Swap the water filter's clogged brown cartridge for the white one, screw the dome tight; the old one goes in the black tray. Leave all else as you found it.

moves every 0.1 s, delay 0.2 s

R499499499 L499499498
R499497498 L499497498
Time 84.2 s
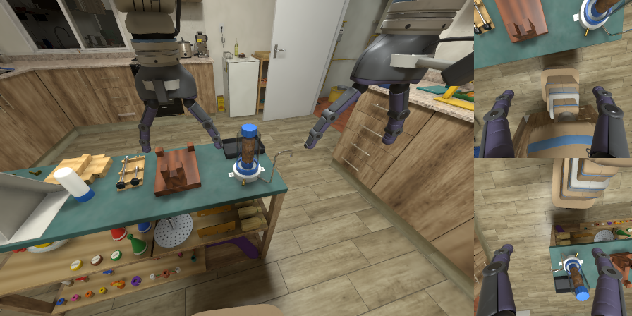C540 R550538308500600500400500491126t500426646i500574647e581475261 L471547317500600500600500509126t500575646i500426647e446485264

R499492498e500496506 L499492498e499492497
R499485498e501490506 L499486498e497483496
R499479498e499482504 L499479498e497476495
R499474498e495478500 L499475499e500476495
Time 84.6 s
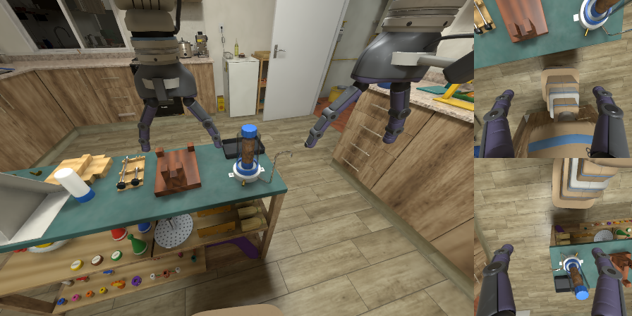C540 R550537308500600500400500491126t500426646i500574647e581476261 L471546317500600500600500509126t500575646i500426647e446485263

R499470499e491476498 L499470499e502475494
R499473499e493477499 L499473499e501476496
R499477499e497479501 L499477499e499478499
R499477499e497479501 L499477498e500478499
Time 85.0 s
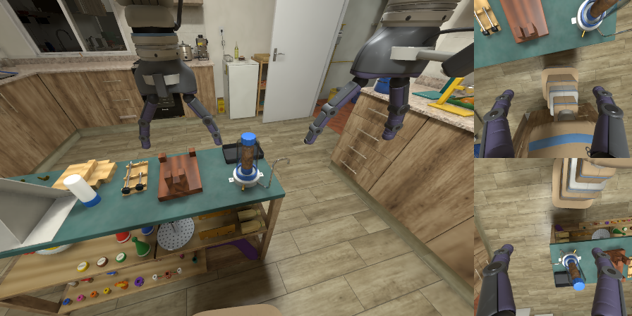C540 R550536310500600500400500491126t500426646i500574647e579476263 L471545318500600500600500509126t500575646i500426647e446483261

R499476499e496478501 L499476499e500478499
R499476498e498478501 L499476498e500478499
R500477499e499478502 L499477498e500478500
R500477499e498478501 L499477499e500478500
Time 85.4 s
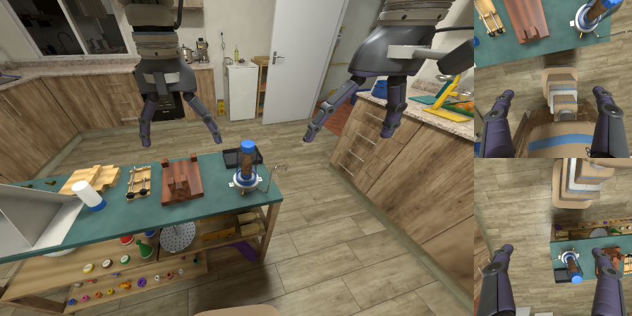C540 R550536311500600500400500491126t500426646i500574647e578476263 L471545319500600500600500509126t500575646i500426647e445483261

R499477499e497479501 L499477499e500479500
R499477499e498479502 L499477499e500479500
R499477499e498478502 L499477499e500478500
R499478498e499479502 L499478499e499479501
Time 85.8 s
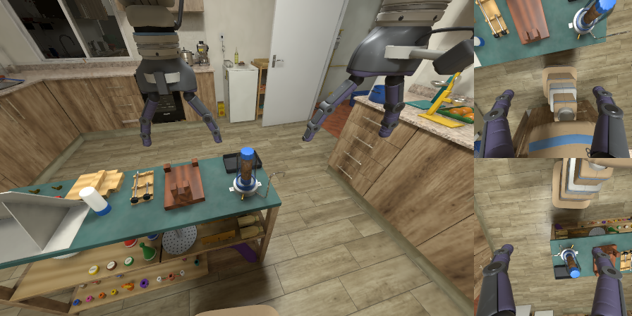C540 R550536312500600500400500491126t500426646i500574647e578476264 L471545320500600500600500509126t500575646i500426647e445483261

R499481498e502480503 L499481498e498479501
R499487498e505484505 L499487498e498482502
R499493499 Le498491502
hold
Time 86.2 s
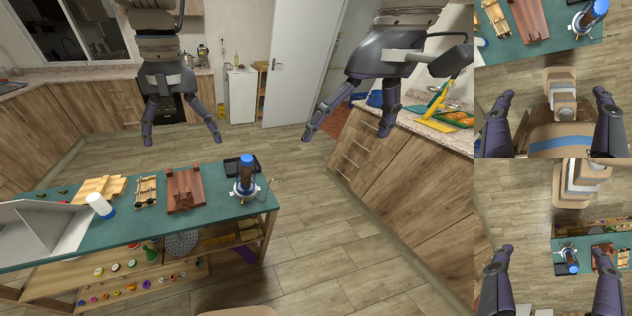C540 R550537312500600500400500491126t500426646i500574647e578476265 L471546321500600500600500509126t500575646i500426647e445482261

hold
hold
hold
hold
B504498502
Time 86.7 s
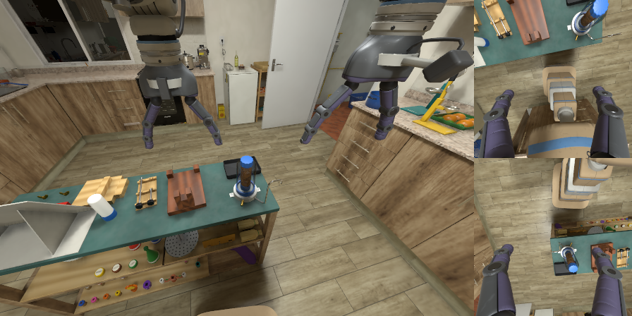C540 R550538313500600500400500491126t500426646i500574647e579475265 L471547321500600500600500509126t500575646i500426647e444481261

B511494507
B520489512
B528484517
B534480520
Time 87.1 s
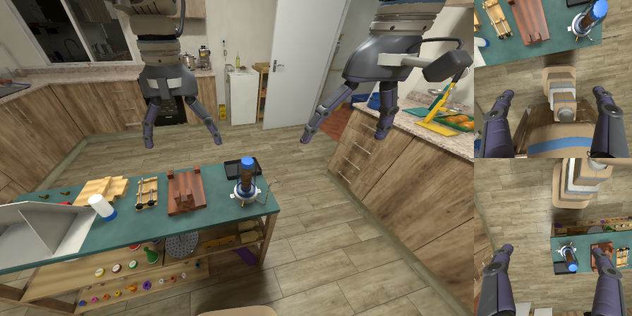C540 R550538313500600500400500491126t500426646i500574647e579476265 L471547322500600500600500509126t500575646i500426647e444481262

B540478524
B543477525
B544476526
B541477524
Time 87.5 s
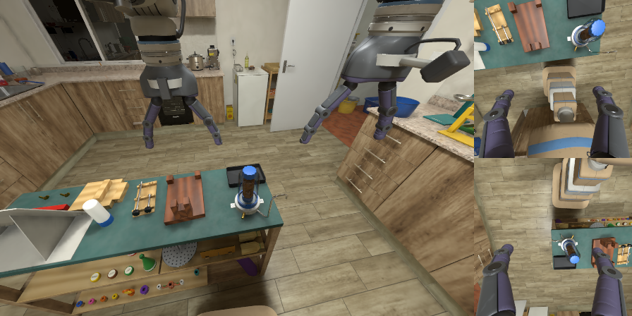C540 R549538313500600500400500491126t500426646i500574647e578476263 L471547321500600500600500509126t500575646i500426647e443482260

B538479523
B533482520
B527485516
B520489512
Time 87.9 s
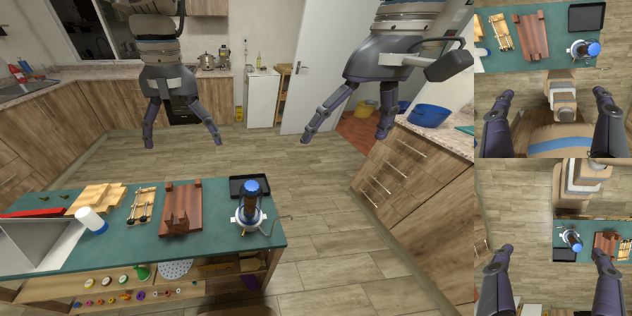C540 R549538312500600500400500491126t500426646i500574647e578475262 L471547321500600500600500509126t500575646i500426647e443481259

B510494506
hold
hold
hold
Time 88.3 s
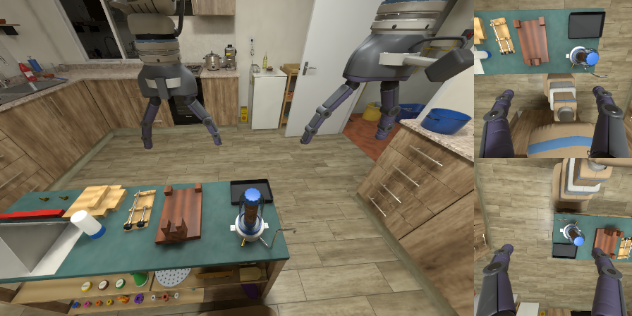C540 R549538312500600500400500491126t500426646i500574647e579475264 L470547320500600500600500509126t500575646i500426647e443481259

hold
L500500502
hold
hold
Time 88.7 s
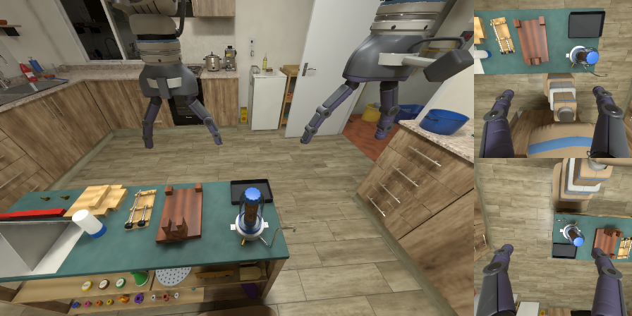C540 R550538313500600500400500491126t500426646i500574647e579475266 L471547321500600500600500509126t500575646i500426647e444481261

hold
hold
hold
R496503501500503500500t500506500i500493500 L497504499501502499500t500493500i500507500
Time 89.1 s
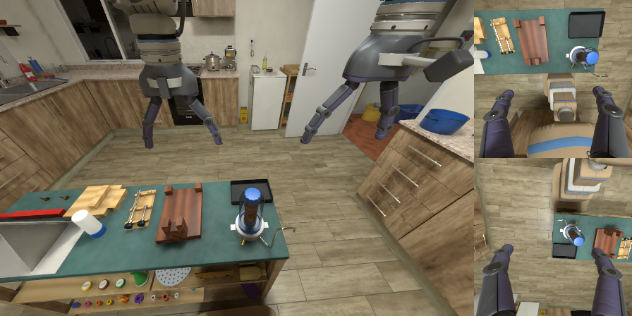C540 R550538312500600500400500491126t500426646i500574647e579475265 L471547321500600500600500509126t500575646i500426647e444481261

R492509503500508500500t500512500i500488500e500504508 L495510498502504499500t500488500i500512500
R485519506500515500500t500511500i500489500e499507514 L491519497504507498500t500488500i500512500e477499505
R478528509500522500500t500510499i500490499e497510520 L488528496507511497500t500491500i500511500e464501509
R472537513500528500500t500507500i500489500e493517529 L484536495509514496500t500493500i500511500e452506513
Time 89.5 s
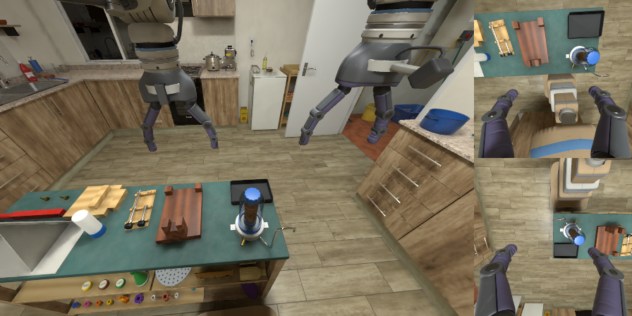C540 R548541314500600500400500498114t500434646i500565647e579476267 L470550321501600502600499505114t500566646i500435647e442481261

R469541516501532500500t500506500i500489500 L482541495510516496500t500495500i500511500e448512516
R468543516501534500500t500505500i500488500 L482543496511517497500t500495500i500511500e452515514
R468543516501534501500t500506500i500496500e480524531 L483543496512517497500t500494500i500504500
R469543515501534501500t500507500i500496500e476525528 L484542494512516498500t500493500i500504500
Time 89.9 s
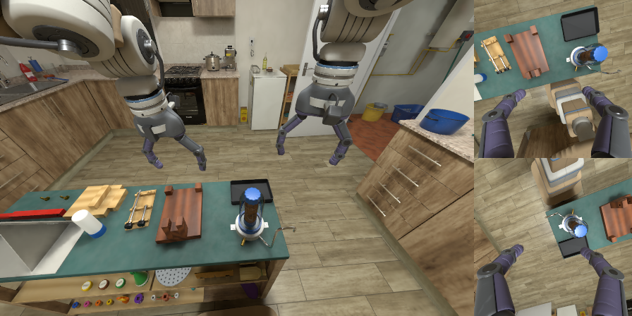C540 R537557320501600500408501538092t500443646i500552647e576482277 L464566320508599513599494484092t500557646i500448647e424483266

R469543516501535501500t500508500i500497500 L484542493512516498500t500492500i500504500e465523512
R469543516501534501500t500501500i500492500 L485538495511514499500t500499500i500507500e466527515
R469543517501533500500t500514500i500472496 L487534497510512499500t500486499i500527496e470530514
R473539514501529500500t500502500i500499500 L491523498507508500500t500499500i500501500e480522509
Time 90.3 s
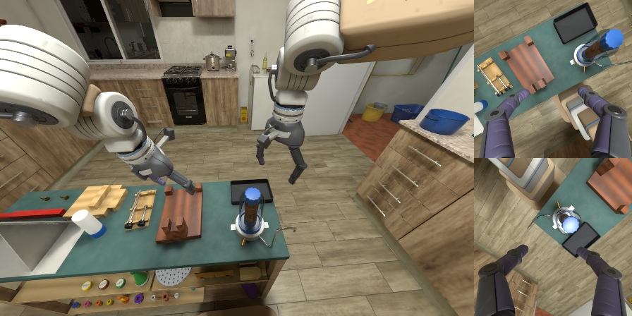C540 R524575327500600499436501577078t500452646i500547647e567492290 L457584319516595527592496461078t500548646i500453647e409490269

R479534511501524500500t500499500i500503500 L494514497505505500500t500499500i500495500
R487525507501516501500t500496500i500514501 L498505498503503500500t500504500
R494517503501509501500
R498510500
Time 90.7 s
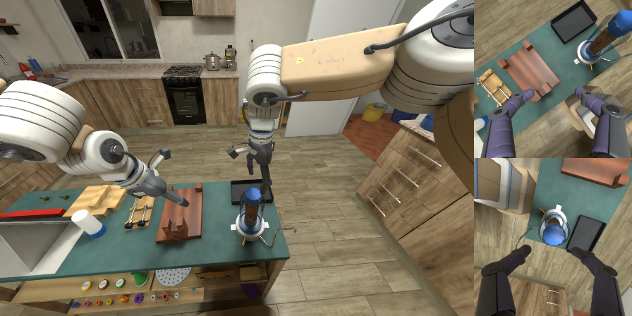C540 R514591332501600499470501595069t500454646i500540647e556506297 L454593318519592534587500451070t500545646i500459647e400498273

R501505500
hold
hold
hold
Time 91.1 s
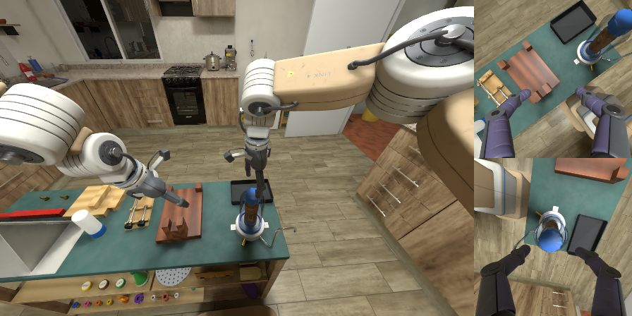C540 R512595333500600500475500597074t500454646i500545647e554510299 L454593318520592534587500451073t500546646i500456647e399499273

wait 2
R502498497 L502498498
R502497497
hold
L501498499
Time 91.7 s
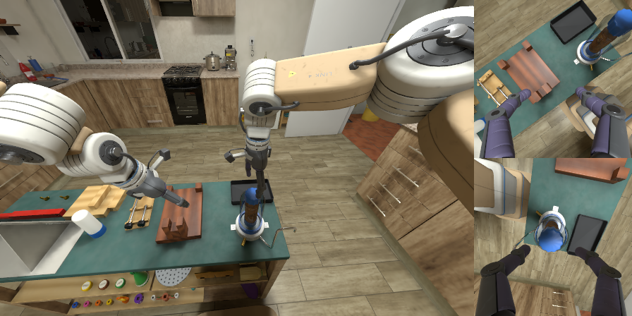C540 R513595333500600500475500597074t500454646i500545647e554510299 L454593318520592534587500451073t500546646i500455647e399499273

hold
Rt500503500i500496500
R501502498t500504500i500495500
R502506497t500504500i500495500
R503513497t500504500i500495500
R503518497t500504500i500495500
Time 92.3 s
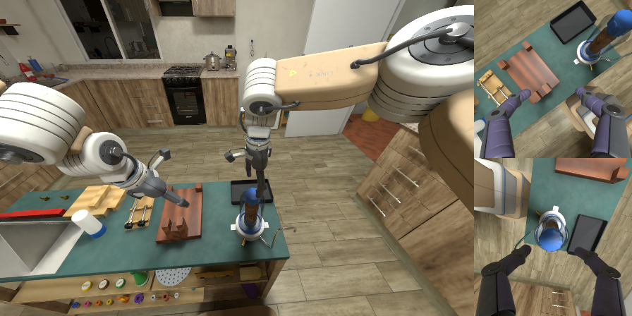C540 R513595333500600500475500597070t500456646i500543647e555510299 L454593318520592534587500451073t500546646i500455647e399499273

R502518497t500505500i500495500
R502516497t500505500i500495500
R501514498t500505500i500495500
R501513498t500505500i500495500
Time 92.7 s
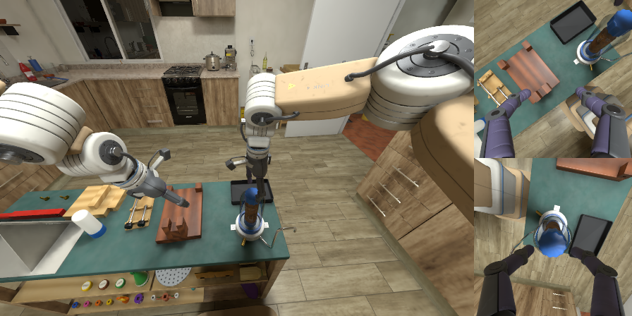C540 R513601332500600500475500597059t500461646i500537647e556514301 L454593318520592534587500451073t500546646i500455647e399499273

R501510498t500505500i500495500
R502506499t500506500i500495500
R501503499t500505499i500494499
Rt500521494i500471491
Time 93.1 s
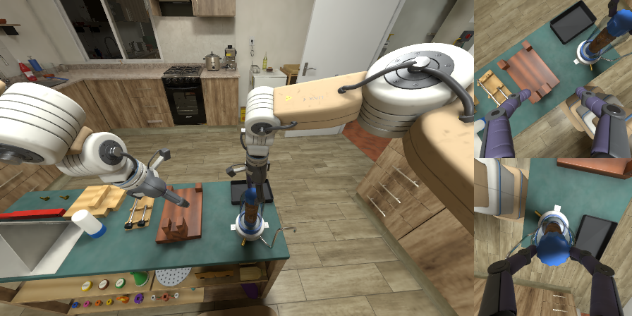C540 R513607332500600500474500597049t500467647i500533647e556517303 L454593318520592534587500451073t500546646i500455647e399499273

Rt500535485i500453477
Rt500541480i500445468
Rt500540481i500446469
R501500499500499500500t500540481i500445469
R501499499500487500500i500445468
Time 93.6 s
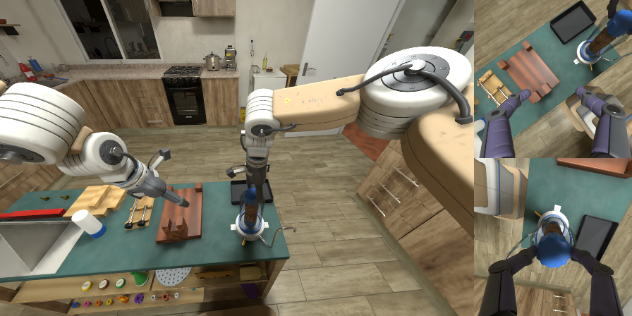C540 R513608332500600500475500597045t500470646i500531646e556518303 L454593318520592534587500451073t500546646i500455647e399499273

R501499499500472500500
R501499499500457500500
R501499499500447500500
R501499499500443500500e493489494
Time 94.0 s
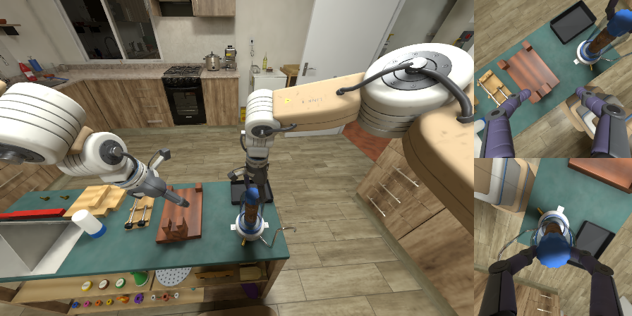C540 R513608332500600500451500587045t500470646i500531646e555517303 L454593318520592534587500451073t500546646i500455647e399499273

R501499499500441500500
R501499499500441500500e497497498
R501499499500443500500
R501499499500443500500e499503501
